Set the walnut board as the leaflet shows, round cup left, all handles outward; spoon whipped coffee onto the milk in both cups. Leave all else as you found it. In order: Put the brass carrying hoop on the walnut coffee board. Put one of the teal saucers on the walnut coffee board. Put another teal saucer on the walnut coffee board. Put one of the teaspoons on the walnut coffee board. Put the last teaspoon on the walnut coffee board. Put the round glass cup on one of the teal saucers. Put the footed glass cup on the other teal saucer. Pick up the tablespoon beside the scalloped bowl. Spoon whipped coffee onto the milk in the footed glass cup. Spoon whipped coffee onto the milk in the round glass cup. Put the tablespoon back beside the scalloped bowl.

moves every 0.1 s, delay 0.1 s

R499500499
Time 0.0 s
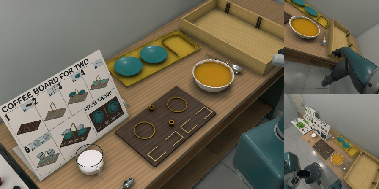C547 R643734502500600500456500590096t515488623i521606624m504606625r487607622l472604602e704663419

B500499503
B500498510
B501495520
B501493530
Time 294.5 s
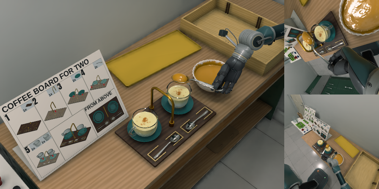C547 R563728470447511416483596523000t516541624i521555625m504550624r488546620l472550609e672695530

R495484503490500483500
R494484502490500483500
R493485502490500483500
R491486503490500483500
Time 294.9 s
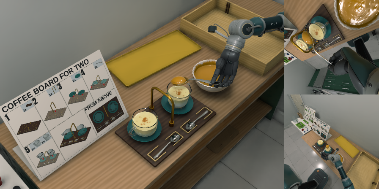C547 R561721471450511414507599508000t516541624i521555625m504550624r488546620l472550609e663694532

R489487504490500483500
R488488505490500484500
R488489506490500484500
R487489507490500483500t497517493i498485493
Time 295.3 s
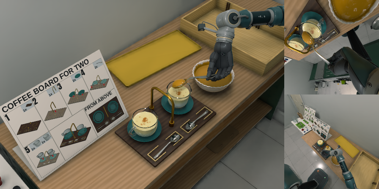C547 R557716473452510413532595494000t516541624i521555625m504550624r488546620l472550609e653693533

R486489507490500483500
R485490507490500483500
R484491507490500483500i501484493
R483492508490500483500
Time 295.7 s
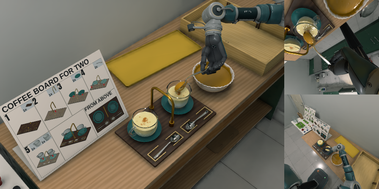C547 R551712477454509412553582480000t515541624i519554625m504550624r488546620l472550609e642692532

R482492509490500483500
R482492509490500483500t497519492i497489495r500499500
R481493509490500483500i497491496r501498499
R480495510490500484500
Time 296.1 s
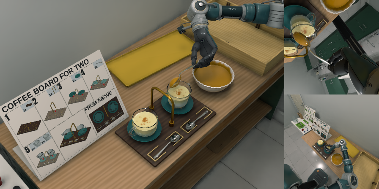C547 R544709481456507410572563469000t515540624i523552624m504551625r488547621l472550609e629691530

R481496510490500484500i499487495r501498499
R483497509491500485500
R485497507493500487500
R489498505495500490500t499519492i498489495
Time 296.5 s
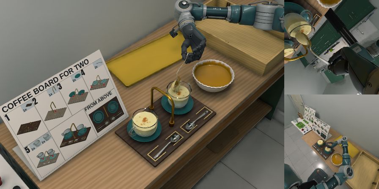C547 R536707486457504410584539462000t515540624i522553625m504551625r488547621l472550609e616690525

R492498502496500493500
hold
hold
R501500499
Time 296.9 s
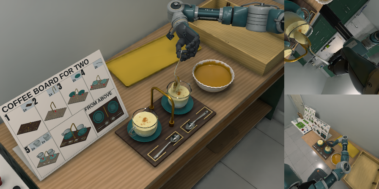C547 R532706488458503409588528460000t515540624i522553625m504551625r488547621l472550609e609689521

hold
hold
hold
R500499498
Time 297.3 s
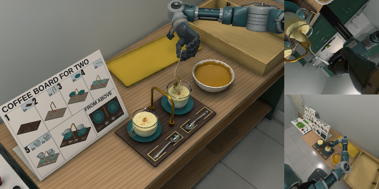C547 R533706488458503409587528460000t515540624i522553625m504551625r488547621l472550609e609689521

hold
hold
hold
hold
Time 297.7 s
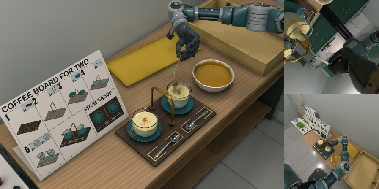C547 R532706488458503409587528460000t515540624i522553625m504551625r488547621l472550609e609689521

Rt500519493r500497498
hold
hold
hold
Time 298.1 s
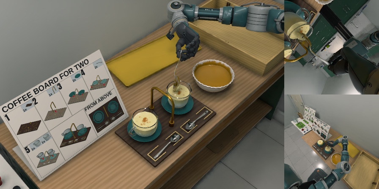C547 R532706488458503409587528460000t515540624i522553625m504551624r488546620l472550609e609689521

hold
hold
hold
hold
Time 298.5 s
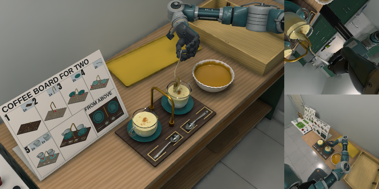C547 R532706488458503409587528460000t515540624i522553625m504551624r488546620l472550609e609689521

hold
hold
R503464497
R506440496501500500500e509475515
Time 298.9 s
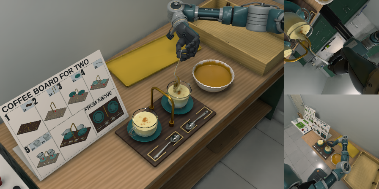C547 R532706488458503409587528460000t515540624i522553625m504551624r488546620l472550609e609689521

R507477496e507490508
R504533497
R500514498
R499467498
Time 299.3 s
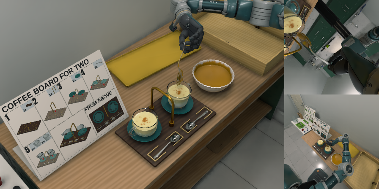C547 R535699487458504410587528460000t515540624i522553625m504551624r488546620l472550609e612686524

R501486498
R502533497t501519492i498488495
R500514498
R499467499
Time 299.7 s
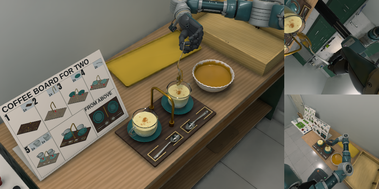C547 R534699487458504409587528460000t515540624i522553625m504551625r488546620l472550609e612687524

R501486499
R502534497
R501514498
R499467499
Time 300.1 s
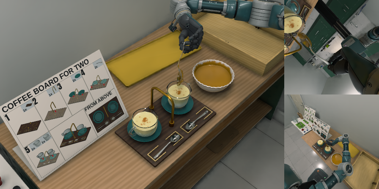C547 R534699487458504409587528460000t516540624i522553625m504551625r488546620l472550609e612687524

R500486499
R502540497e498512494
R501548497
R500520498
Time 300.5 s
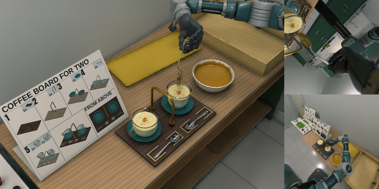C547 R534700487458504409587528460000t516540624i522553625m504551624r488546620l472550609e612687524

R500502498t500519492i498487494
hold
hold
hold
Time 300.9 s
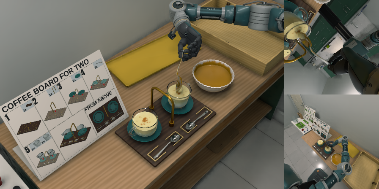C547 R534705487458503409587528460000t515540624i522553625m504551624r488546620l472550609e612689523

hold
hold
hold
hold
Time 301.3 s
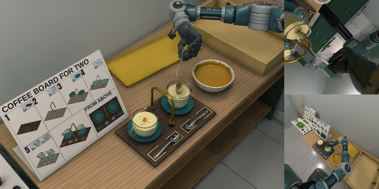C547 R534706487458504409587528460000t515540624i521553625m504551624r488546620l472550609e612688523

hold
hold
hold
hold
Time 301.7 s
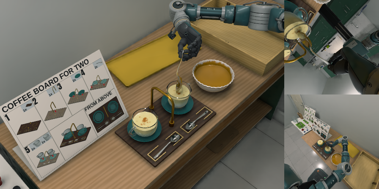C547 R534706487458504409587528460000t515540624i521553625m504551624r488546620l472550609e612688523

hold
R500465499
R501443499
R501480498
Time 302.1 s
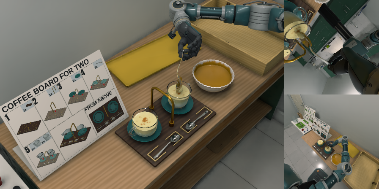C547 R534702487458503409587528460000t515540624i521553625m504551624r488546620l472550609e612687524

R501534497
R500514498
R500467499
R501486498
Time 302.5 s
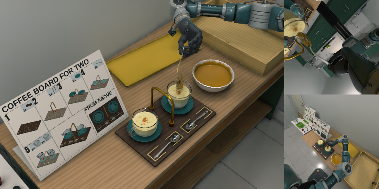C547 R534700487458503409588528460000t515540624i521553625m504551624r488546620l472550609e612687524

R502539497
R500548498
R499521499
hold
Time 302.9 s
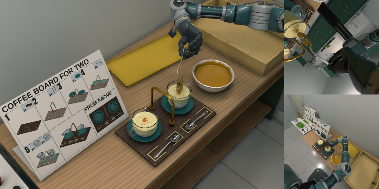C547 R534703487458504409587528460000t515540624i521553625m504551624r488546620l472550609e612689523

R502500497
hold
hold
hold
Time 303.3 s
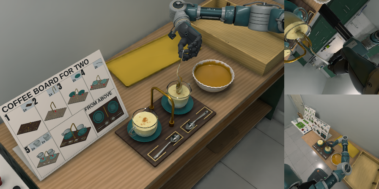C547 R534705487458503409587528460000t515540624i521553625m504551624r488546620l472550609e612689523

hold
hold
hold
hold
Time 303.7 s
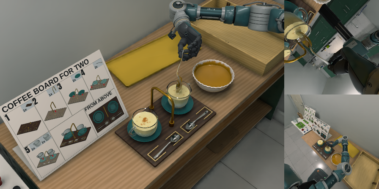C547 R534706488458504409587528460000t515540624i521553625m504551624r488546620l472550609e612689523

hold
hold
hold
hold
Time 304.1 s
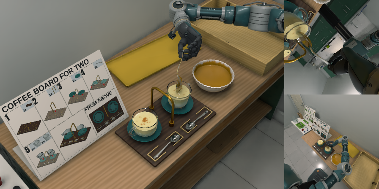C547 R534705488458504409587528460000t515540624i521553625m504551624r488546620l472550609e612689523

hold
hold
hold
hold
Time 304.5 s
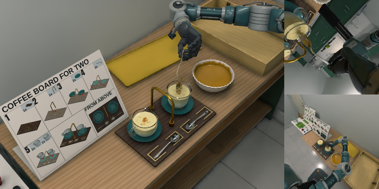C547 R534705488458504409587528460000t515540624i521553625m504551624r488546620l472550609e612689523

hold
hold
hold
hold
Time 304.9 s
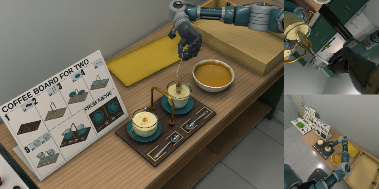C547 R534705488458504409587528460000t515540624i521553625m504551624r488546620l472550609e612689523

hold
hold
hold
hold
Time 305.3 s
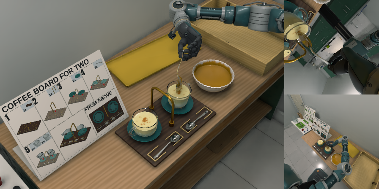C547 R534705488458504409587528460000t515540624i521553625m504551624r488546620l472550609e612689523

hold
R500487498
R501475498
R502465500501502499500
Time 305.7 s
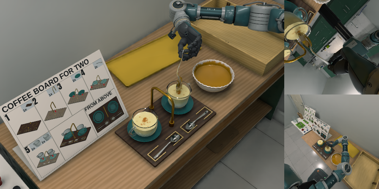C547 R534704487458503409587528460000t515540624i521553625m504551624r488546620l472550609e612689523

R504466503501504497500
R509481509502507492500
R513501514503510488500e523494514
R515512517504512485500e528498513
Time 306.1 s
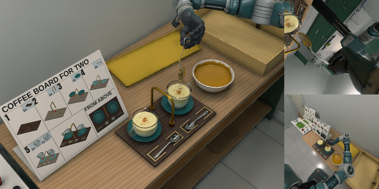C547 R535692489453507412586524456000t515540624i521553625m504551624r488546620l472550609e616684527

R515513517504513485500e528499512
R514514516504513485500
R514513515504513485500
R514513515504513485500
